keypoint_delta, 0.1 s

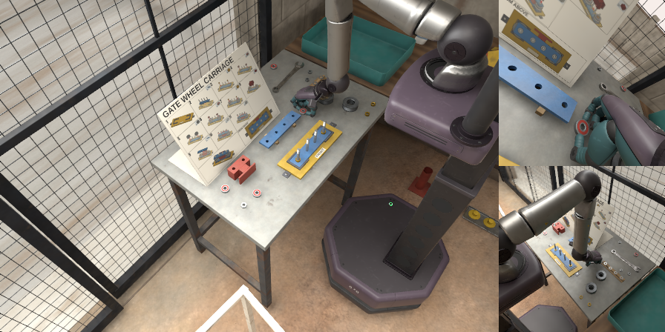R 146 1088 1034, -1 100 0, -76 -1 65, 14, tips 17 26 106, 17 66 107, 7 44 71, -10 40 63, -21 39 57. Base. Camera 1883, -5 81 59, 100 6 0

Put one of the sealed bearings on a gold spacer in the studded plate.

R500482500489500509511500491t501515494i503485493m500500498r500500498l501501498
